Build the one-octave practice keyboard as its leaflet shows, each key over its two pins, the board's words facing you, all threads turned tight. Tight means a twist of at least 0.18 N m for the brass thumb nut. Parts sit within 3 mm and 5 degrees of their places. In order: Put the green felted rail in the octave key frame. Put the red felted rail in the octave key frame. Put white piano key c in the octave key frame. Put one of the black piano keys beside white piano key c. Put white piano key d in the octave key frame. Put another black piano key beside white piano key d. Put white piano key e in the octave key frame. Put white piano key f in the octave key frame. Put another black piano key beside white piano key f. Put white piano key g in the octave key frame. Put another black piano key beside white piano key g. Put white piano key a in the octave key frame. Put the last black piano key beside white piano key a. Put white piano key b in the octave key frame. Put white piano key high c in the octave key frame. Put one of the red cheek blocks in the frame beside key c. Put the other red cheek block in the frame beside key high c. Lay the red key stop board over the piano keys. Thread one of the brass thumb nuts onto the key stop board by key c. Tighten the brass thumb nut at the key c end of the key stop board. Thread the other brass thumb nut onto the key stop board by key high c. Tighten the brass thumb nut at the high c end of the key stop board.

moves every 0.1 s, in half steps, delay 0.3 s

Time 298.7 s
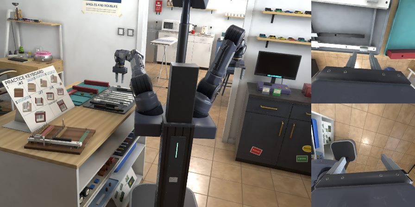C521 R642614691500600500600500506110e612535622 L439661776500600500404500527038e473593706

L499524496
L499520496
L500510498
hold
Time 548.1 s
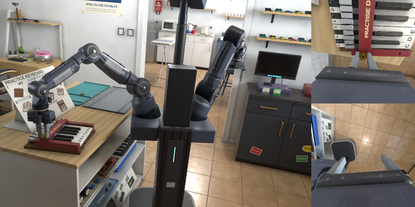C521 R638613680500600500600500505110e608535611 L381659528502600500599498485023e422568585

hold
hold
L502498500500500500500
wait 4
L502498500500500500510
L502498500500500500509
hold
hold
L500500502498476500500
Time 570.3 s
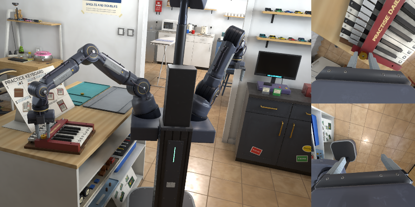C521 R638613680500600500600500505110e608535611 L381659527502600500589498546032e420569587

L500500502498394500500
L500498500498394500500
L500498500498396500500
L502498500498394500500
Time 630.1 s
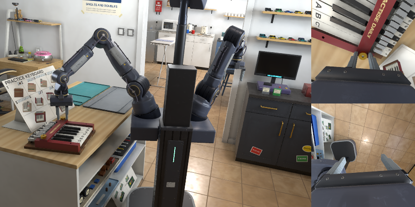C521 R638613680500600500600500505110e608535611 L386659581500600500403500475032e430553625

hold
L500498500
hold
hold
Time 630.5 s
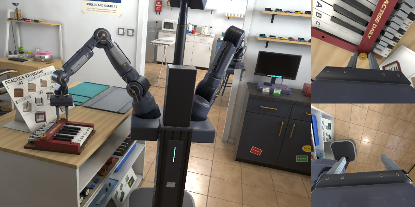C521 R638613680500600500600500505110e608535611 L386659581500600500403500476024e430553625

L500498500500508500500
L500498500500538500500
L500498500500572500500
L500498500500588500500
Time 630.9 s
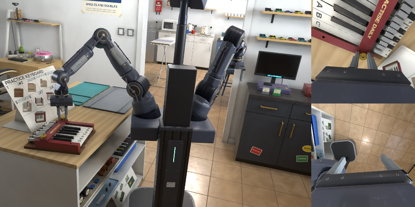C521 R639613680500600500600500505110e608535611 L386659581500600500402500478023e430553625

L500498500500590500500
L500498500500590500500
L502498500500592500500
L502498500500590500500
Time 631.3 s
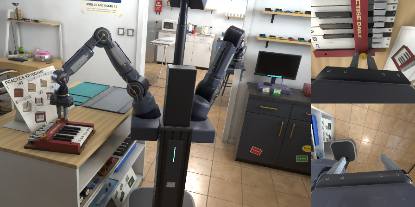C521 R638613680500600500600500505110e608535611 L386659581500600500411500545023e431551622

L502498500500588500500
L502498500500574500500
L502498500500554500500
L504498499500548500500
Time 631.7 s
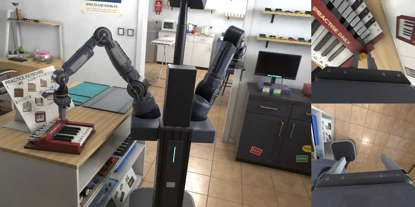C521 R638613680500600500600500505110e608535611 L386659581500600500451500587023e432550619

L504498497500548500500
L504498497500546500500
L504498497500546500500
L504498497500548500500
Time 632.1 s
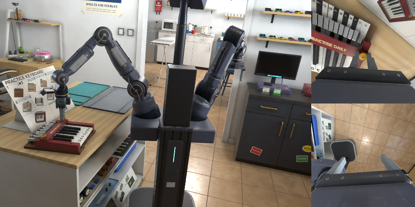C521 R638613680500600500600500505110e608535611 L386659581500600500488500599023e433549617

L504498497500546500500
L504498497500534500500
L502498500500492500500
hold
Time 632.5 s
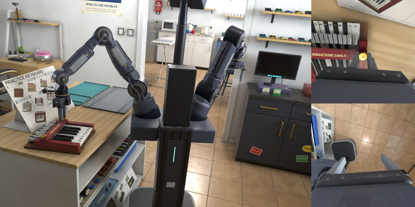C521 R638613680500600500600500505110e608535611 L386659581500600500521500598023e434549616

hold
L500498500500496500500
hold
L502498500500500500500
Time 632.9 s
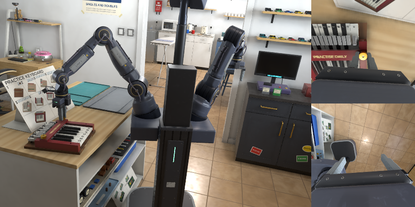C521 R638613680500600500600500505110e608535611 L386659581500600500519500598023e434549616

L502498498500506500500
L502498500500510500500
L500498500500510500500
hold
hold
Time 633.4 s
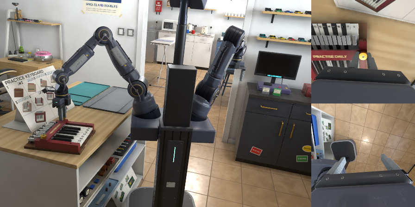C521 R638613680500600500600500505110e608535611 L386659581500600500521500598023e434549616

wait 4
L500498500500502500510
L500498500500502500509
hold
hold
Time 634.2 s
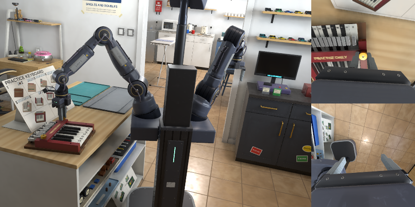C521 R639613680500600500600500505110e608535611 L386659581500600500523500597023e434549616

hold
hold
hold
hold
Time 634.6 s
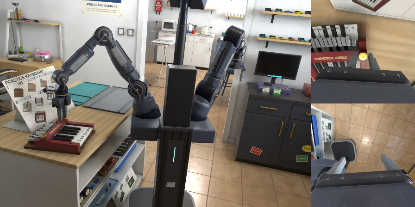C521 R638613680500600500600500505110e608535611 L386659581500600500524500597032e434549616

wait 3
L502500500
hold
hold
L502496500
L502484500
L500466500
L501444504
L504428514500502500500
L512436543500512500500
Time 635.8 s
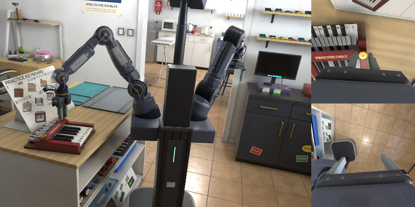C521 R638613680500600500600500505110e608535611 L386656581500600500524500597032e436547616

L518456572500520500500
L521478592500526500500
L522492602500530500500
L523500606502532500500
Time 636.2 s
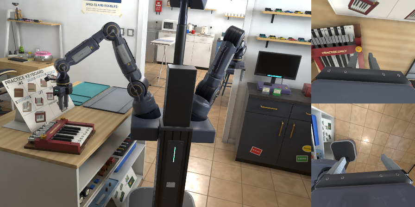C521 R639613680500600500600500505110e608535611 L389642593500600500534500594032e448540616

L523500606502532500500
L522498598500530498500
L521498592500526500500
L519500578502522500500
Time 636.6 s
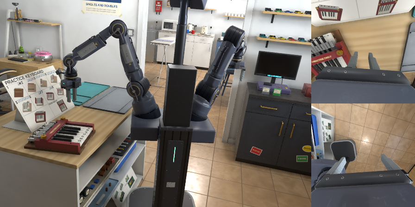C521 R639613680500600500600500505110e608535611 L393642613500600500553500585032e456537614

L515500563502518500500
L510500543500514500500
L506500527500510500500
L504500516
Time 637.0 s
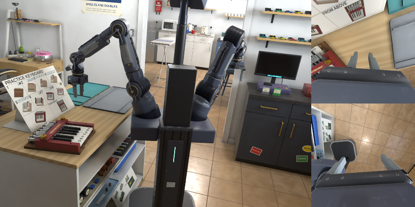C521 R639613680500600500600500505110e608535611 L396642630500600500567500575032e457537614

hold
hold
L500498498
hold
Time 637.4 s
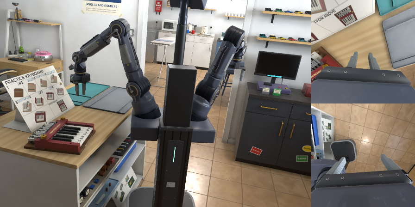C521 R639613680500600500600500505110e608535611 L397642634500600500570500572032e456537614

hold
hold
L498498498
hold
L500500498
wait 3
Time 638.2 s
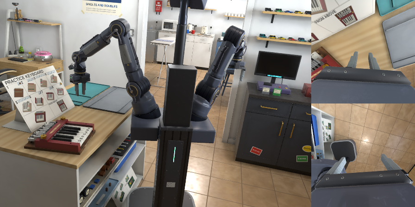C521 R639613680500600500600500505110e608535611 L397642634500600500570500572032e456537614

hold
hold
hold
hold
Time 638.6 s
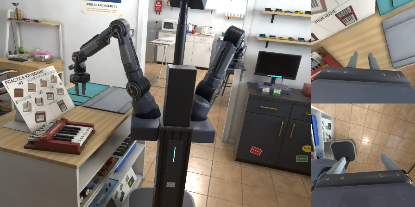C521 R639613680500600500600500505110e608535611 L397642634500600500570500572032e456537614

hold
hold
hold
hold
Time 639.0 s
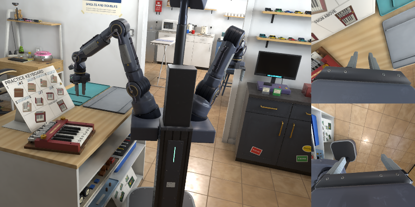C521 R639613680500600500600500505110e608535611 L397642634500600500570500572032e456537614

done
